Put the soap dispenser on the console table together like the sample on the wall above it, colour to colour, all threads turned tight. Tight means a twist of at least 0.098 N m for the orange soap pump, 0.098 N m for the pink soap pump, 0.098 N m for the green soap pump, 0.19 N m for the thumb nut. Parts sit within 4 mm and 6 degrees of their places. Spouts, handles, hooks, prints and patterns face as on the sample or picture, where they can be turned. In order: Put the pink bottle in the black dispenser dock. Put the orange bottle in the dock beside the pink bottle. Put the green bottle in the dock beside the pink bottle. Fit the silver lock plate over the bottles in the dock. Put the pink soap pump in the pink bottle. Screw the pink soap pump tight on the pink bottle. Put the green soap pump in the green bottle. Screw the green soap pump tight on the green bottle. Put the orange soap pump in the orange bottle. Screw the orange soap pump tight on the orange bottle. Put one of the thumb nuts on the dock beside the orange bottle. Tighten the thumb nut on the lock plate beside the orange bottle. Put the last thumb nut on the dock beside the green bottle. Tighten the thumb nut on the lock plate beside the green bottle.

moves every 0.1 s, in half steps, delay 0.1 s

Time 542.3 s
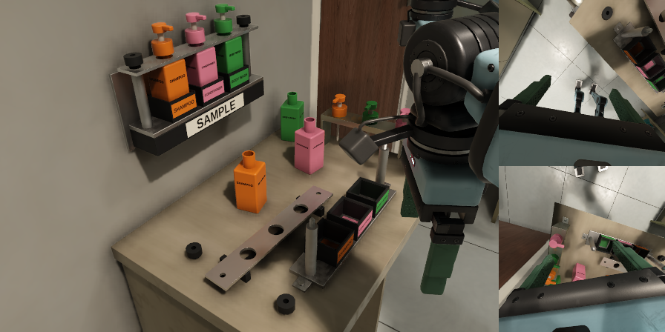C532 R571577424501600500486500401110e613534487 L543586336500600500514500599110e578542268

hold
B501501499
B503504496
B506509491
B510513486
B513517483
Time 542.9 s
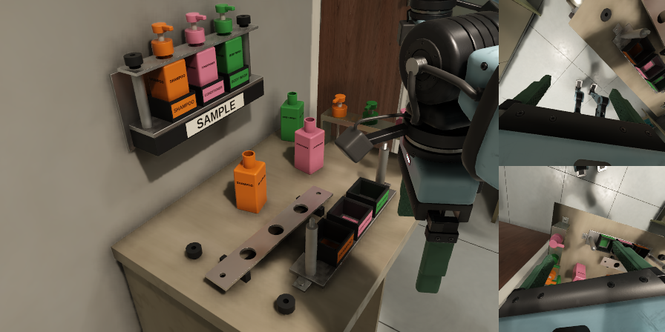C532 R570577424501600499485500401110e613534486 L542586337500600499515501599110e575542267

B515520479
B518524475
B521527472
B523530469
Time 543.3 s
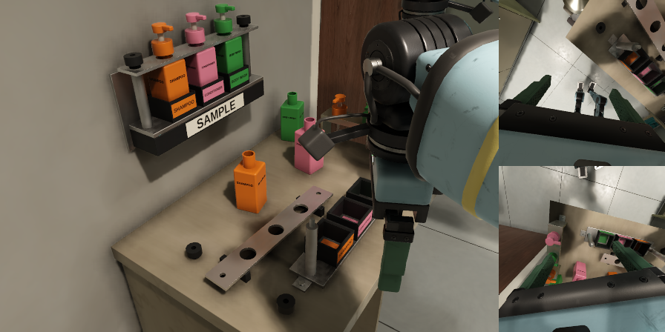C532 R567577423501600499479500402110e614534482 L533586338500600499521501598110e561542267

B524532467
B526534464
B527535463
B528535462
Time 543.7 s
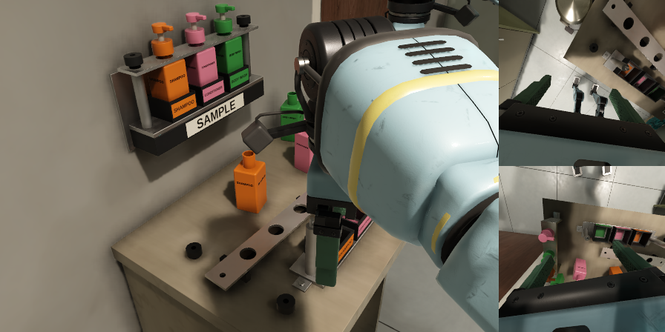C532 R560577422501600499469500405110e613534476 L518586340500600500531500595110e539542267

B529536462
B529537461
B528536462
B527535463
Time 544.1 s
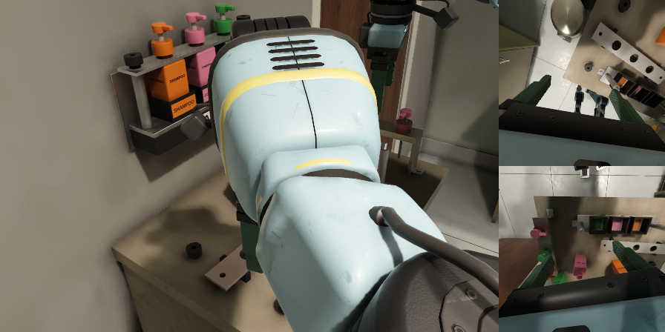C532 R553577421501600499458500409110e612534469 L501586346500600500542500591110e514542270

B526534465
B525532466
B523530468
B521527472
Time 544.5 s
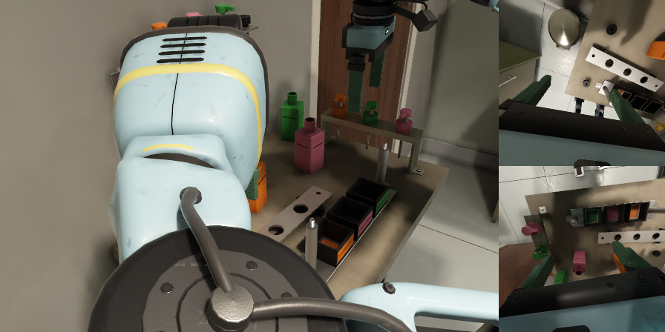C532 R546577422500600499448500414110e610534462 L486586352500600500552500586110e491542275

B518524475
B516521478
B513517482
B510513486
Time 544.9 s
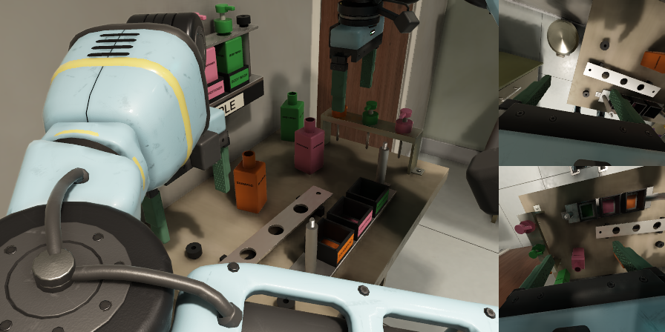C532 R541577422501600499442500419110e608534458 L476586358500600500558500581110e475542281

B507509491
B504505495
hold
hold
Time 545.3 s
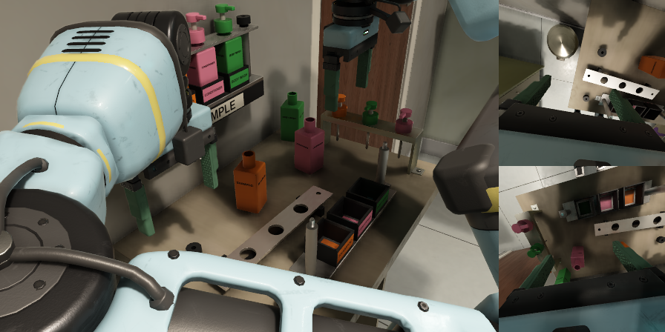C532 R539577423501600499439500421110e607534456 L472586360500600500561500579110e468542284

hold
hold
hold
R494502510500502500460 L494500491
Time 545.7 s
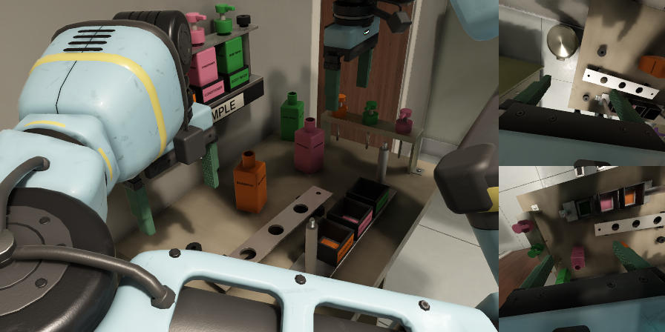C532 R540577423500600499439500421110e607534456 L472586360500600500561500579110e468542284

R487506522500504500460 L485500479
R473512541500510500460 L470500460
R460520559500514500500 L455500441
R455530572500514500500 L446500428
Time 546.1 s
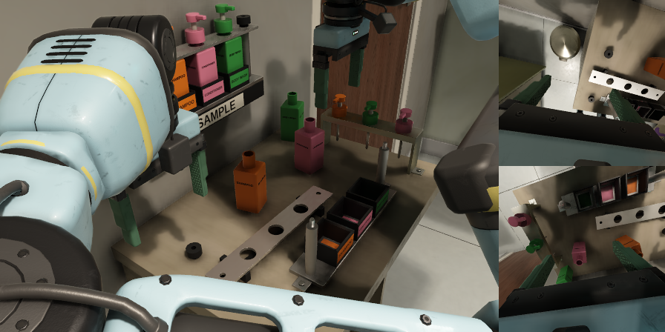C532 R535579430500600499435500424110e606536456 L468586354500600500561500579110e468543279

R454540575502516500500e477518499 L442500421e506508429
R462556558502514500460e482520500 L445500425e509506434
R476566537500508502474 L451500433e508506449
R488554517 L466502453
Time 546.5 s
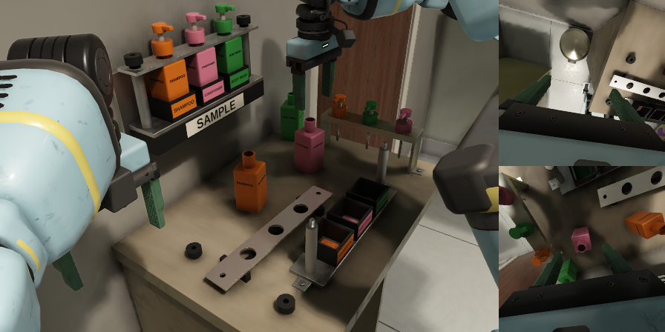C532 R527589443501600499427500431068e602540457 L455586338500600500561500579110e469545264

R497534507 L479500472
R500516502502500500500 L491500488
hold
R500500498
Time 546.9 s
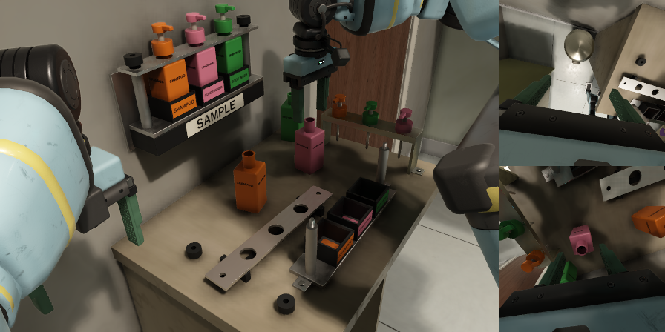C532 R526596445501600500427500432063e601544457 L451586332500600500561500579110e470546259

hold
hold
hold
R500508502
R500520502
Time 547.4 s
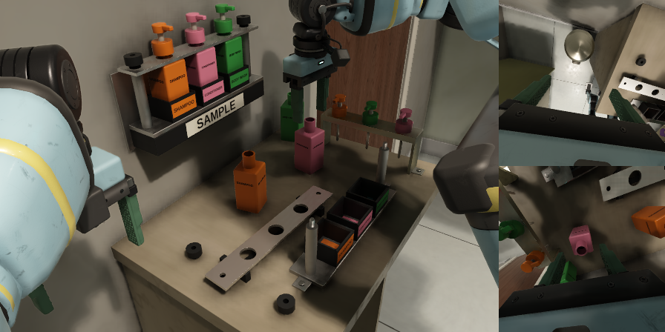C532 R526596445501600500427500432063e601544457 L451586332500600500561500579110e470546259

R500532502498502500500
R500540502
R500544500
R500542500
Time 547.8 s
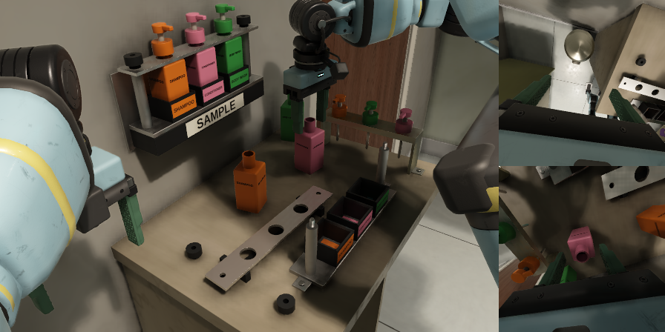C532 R526603445501600499426500432063e601547458 L451586332500600500561500579110e470546259

R500534500
R500524500
R500514500
hold
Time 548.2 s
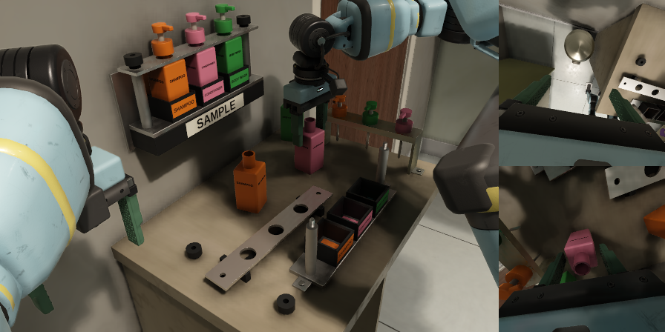C532 R526610445501600499426500432063e601551459 L451586332500600500561500579110e470546259

hold
R500500500500500500481
hold
hold
hold
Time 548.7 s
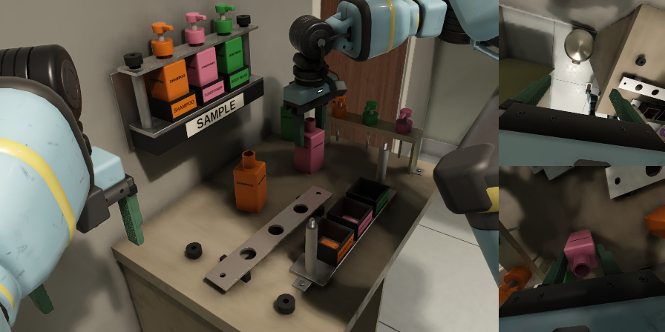C532 R526610445501600499426500432047e601551459 L451586332500600500561500579110e470546259

hold
R500500500500500500496
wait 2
R500486500
R503474493
R507466468500496500500
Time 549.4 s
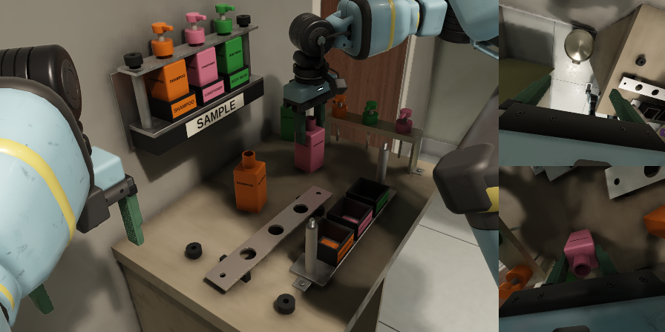C532 R526608445500600499426500432047e601551459 L451586332500600500561500579110e470546259

R514464439500494500500e501474496
R520464417500492500500e494474493
R523470404500492500500e490478492
R523474398498492500500e485474489
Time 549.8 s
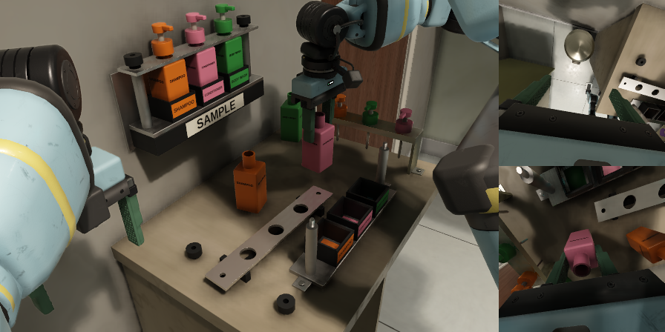C532 R529601431500600499430500429047e601546458 L451586332500600500561500579110e470547259

R523474396498490499500e476472485
R523476396500490498500
R523476398500492500500
R523478406498492500500
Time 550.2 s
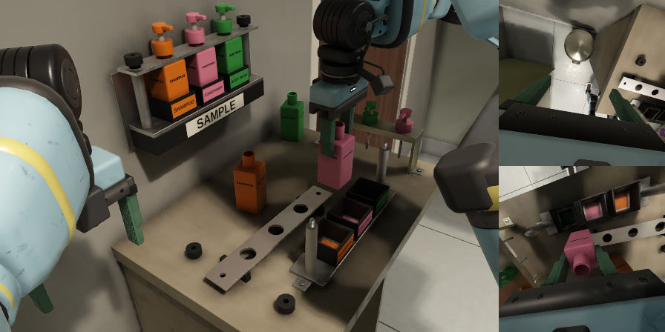C532 R534595408501600499435500424047e596540455 L451586332500600500561500579110e470546259

R520484417498492500500
R512502448
R505514476
R501514494498498499500
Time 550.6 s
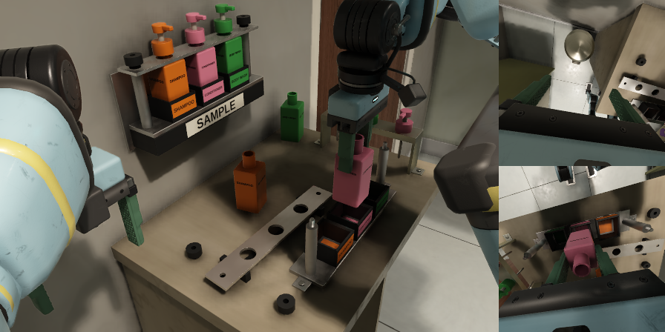C532 R537594393500600499438499422047e589537451 L451586332500600500561500579110e470546259

hold
R500500500500500500500
hold
R500502500
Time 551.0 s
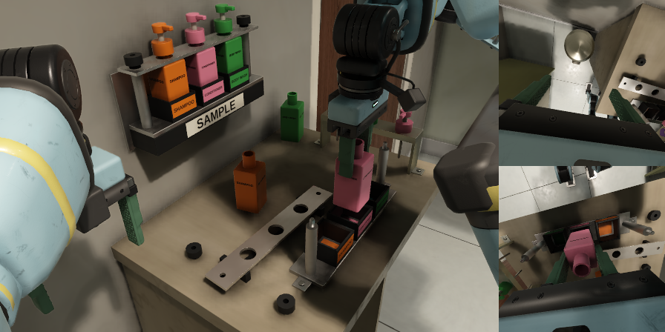C532 R538595393501600498438499421047e589538451 L451586332500600500561500579110e470546259

R500510500
R500518500502500500500
R500528500e496504499
R500534500
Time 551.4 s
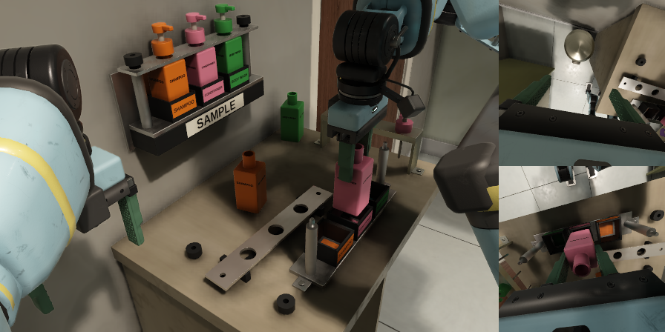C532 R538598393501600499438500421047e588539451 L451586332500600500561500579110e470546259

R498534500
R498532500
R500526500
R500520500
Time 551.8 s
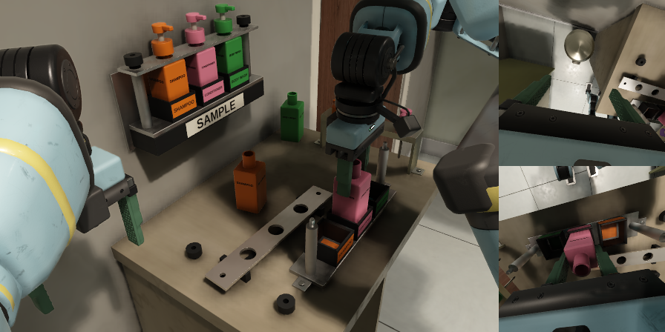C532 R537605393501600499438500421047e587542451 L451586332500600500561500579110e470546259

R500514500
R500512500
R500508500
hold
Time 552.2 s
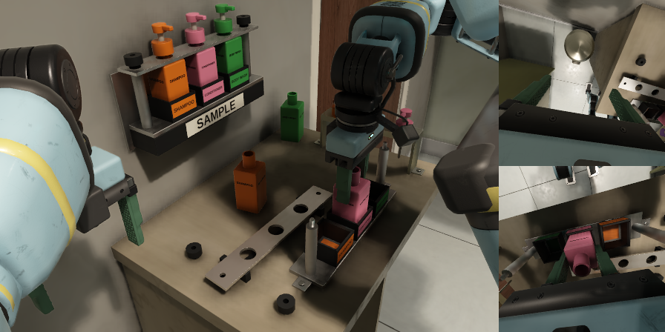C532 R537608393501600499438500421047e586544451 L451586332500600500561500579110e470546259

hold
R500500500
hold
hold
hold
R500500500500500500512
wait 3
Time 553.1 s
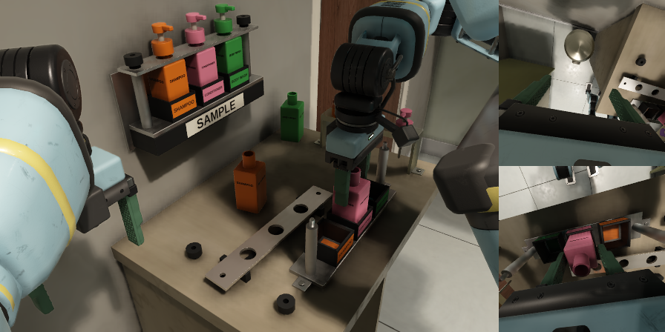C532 R537608393501600499438500421059e586544451 L451586332500600500561500579110e470546259

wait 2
R500490500
R500476500
R497452503
R485436508500498502500
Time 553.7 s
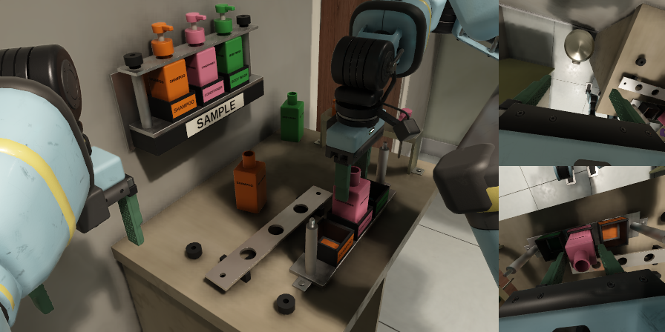C532 R537604393501600499438500421059e587543451 L451586332500600500561500579110e470546259

R452450522501492504500
R420474535503486505504e475492483
R405486543504484507500e469498481
R404488545504484507500e466502479
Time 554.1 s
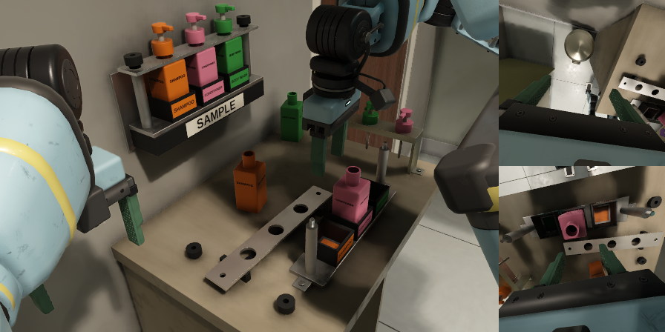C532 R525595399498600501444499417063e585539449 L451586332500600500561500579110e470546259

R404492545504486507500
R406494545506486507500
R413496541506486507500
R426500534504488507500
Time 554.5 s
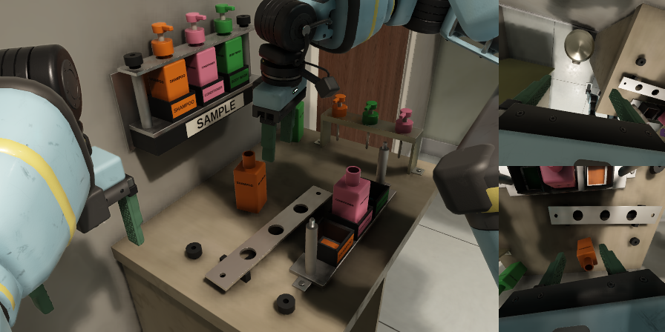C532 R504593409493600503454499411063e577541444 L451586332500600499561500579110e470546259

R452510522503492505500
R478520509
R493516504
hold
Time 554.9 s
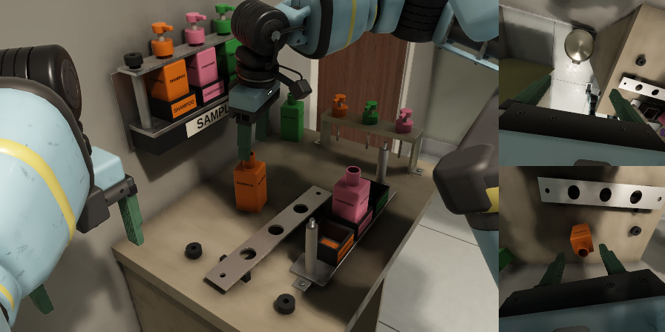C532 R496596413490599504458500409063e572543441 L451586332500600500561500579110e470546259

hold
hold
R498508500
R496520501
R494532501
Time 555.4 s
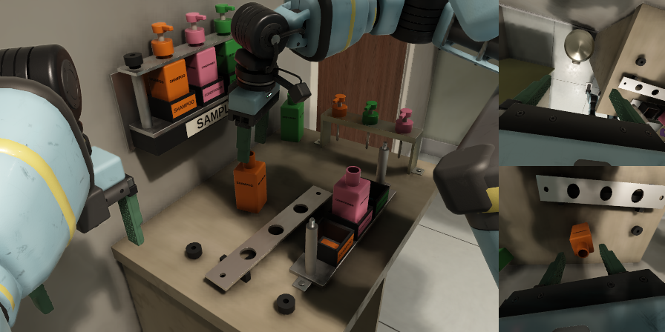C532 R495597413490599504458500409063e572544441 L451586332500600500561500579110e470546259

R494540501
R494542501500500502500
R494542501e498512500
R497534503e496508501
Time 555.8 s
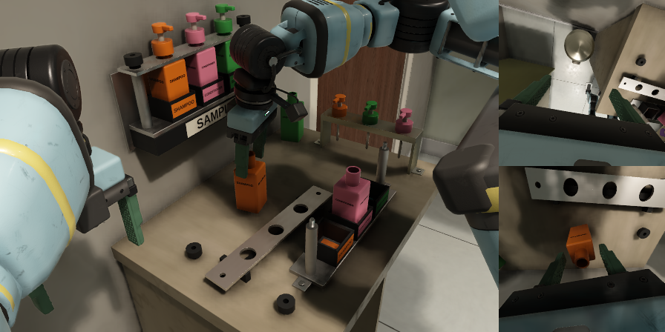C532 R494606413489599504458499409063e570548441 L451586332500600500561500579110e470546259

R496522501e496508499
R498512500e500506500
Re498502500
hold
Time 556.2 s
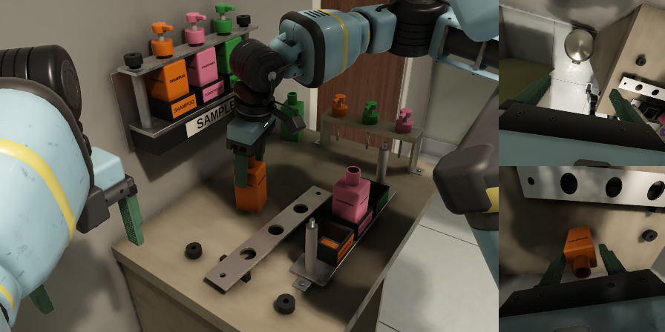C532 R493610413489599505458500409063e570550441 L451586332500600500561500579110e470546259

hold
hold
R500500500500500500482
hold
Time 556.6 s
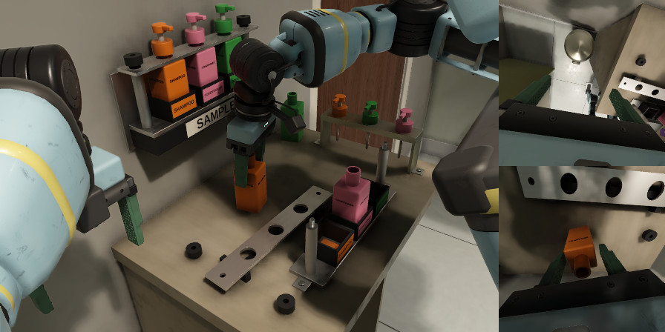C532 R494610413489599504458500409062e570550441 L451586332500600500561500579110e470547259

hold
R500500500500500500496
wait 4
R500490500
R503476497
R513456487500502500500
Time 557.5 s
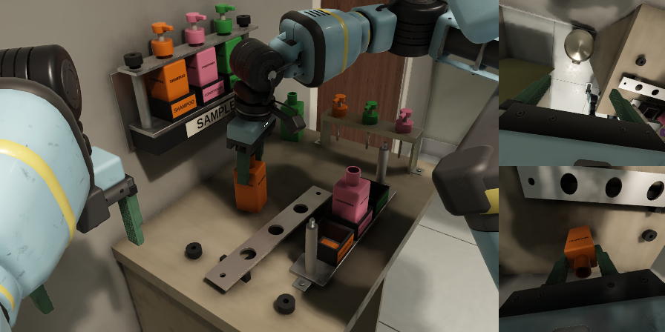C532 R494609413489599504458500409047e570549441 L451586332500600500561500579110e470547259

R527444473500506500500
R546452452500510500500
R561466434500512500500
R569476426500514498500
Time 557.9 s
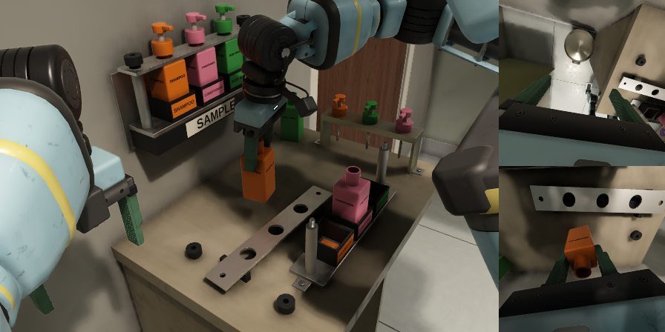C532 R499599407489599505454499411047e573543441 L451586332500600500561500579110e470547259

R570480424500514498500
R570482424500514500500e504470493
R569482426500514500500e502468489
R562484434500512498500e497472486
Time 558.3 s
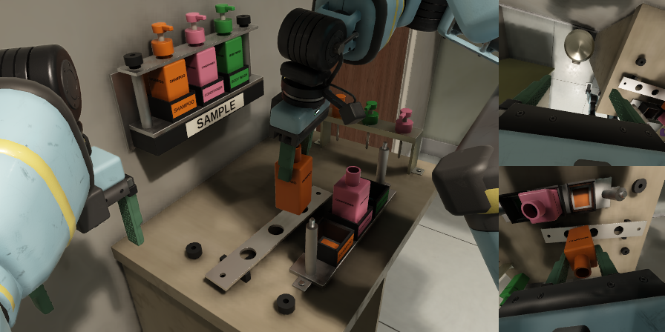C532 R514594391489599507445500416047e575538441 L451586332500600500561500579110e470547259

R553492444498510499500e494480485
R534506463498506500500
R514518482
R505514495
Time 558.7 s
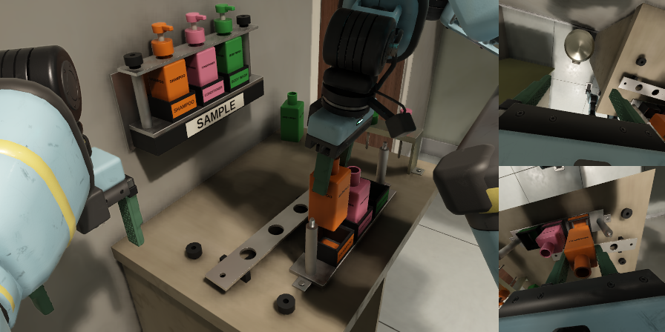C532 R526593379490599507439499421047e574533438 L451586332500600499561500579110e470547259

hold
hold
hold
R498508500500502498500
R496518501
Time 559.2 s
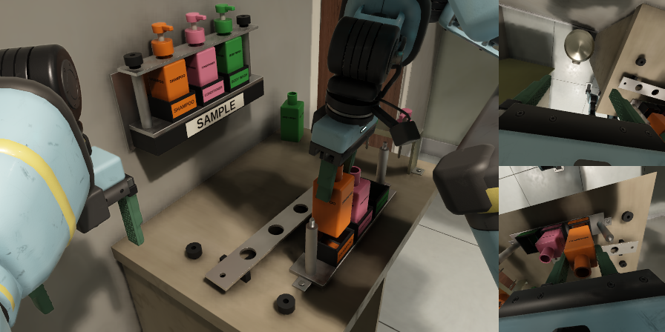C532 R526594378490599507439499421047e573534438 L451586332500600500561500579110e470547259

R496528501
R498534500
R500536500
R500534500
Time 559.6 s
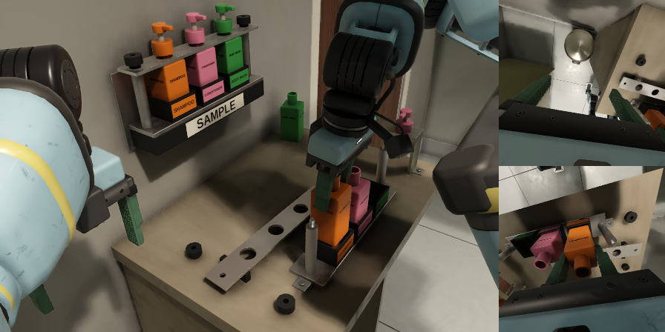C532 R526600378491599507438500421047e572537439 L451586332500600500561500579110e470547259

R500526500
R500518500
R500514500
R500512500
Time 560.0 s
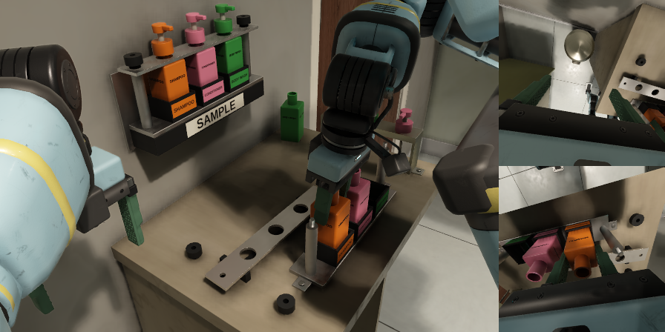C532 R526606378491599507438500421047e571540439 L451586332500600500561500579110e470547259

R500508500
hold
hold
R500502500500500500512
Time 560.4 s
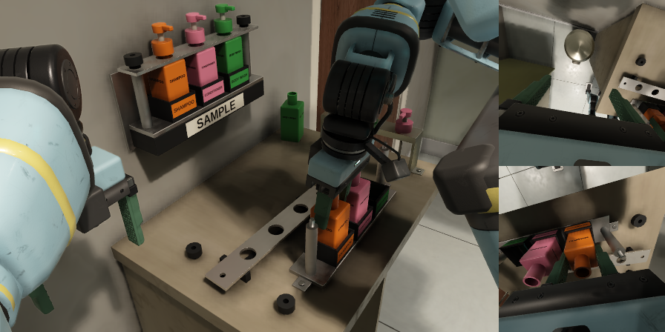C532 R526608378491599507438500421047e570541439 L451586332500600500561500579110e470547259

hold
hold
hold
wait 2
R502486500
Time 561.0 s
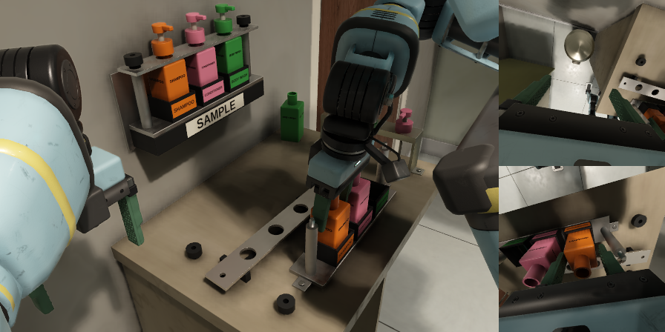C532 R526608378491599507438500421059e570542439 L451586332500600500561500579110e470547259

R504470499
R506446499500502500500e512466497
R507426504500508500500e520454499
R507422531497532507500e541456515
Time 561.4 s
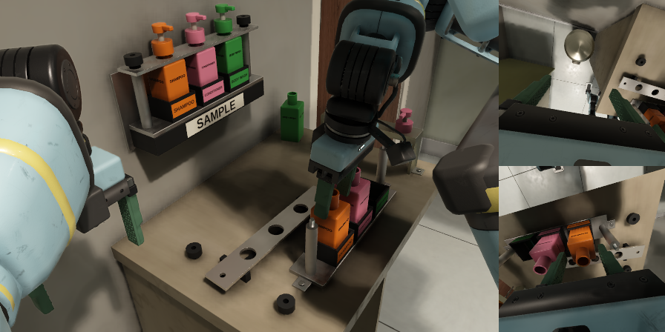C532 R527599378491599507437500422059e572538439 L451586332500600500561500579110e470546259

R507434564495556512504e564466534
R503464590493572516500
R500494605492582518500
R499506609488588519500
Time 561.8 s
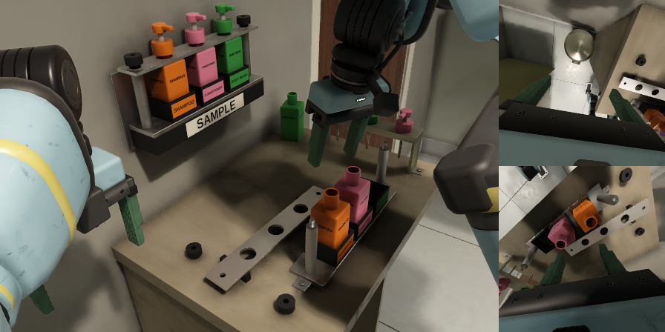C532 R528588393485598509410490457063e584531445 L451586332500600500561500579110e470547259

R499508609486588520500e578516543
R497508610485586522500e577518537
R497508610483584523500e573524532
R499508609481584523500e572528528
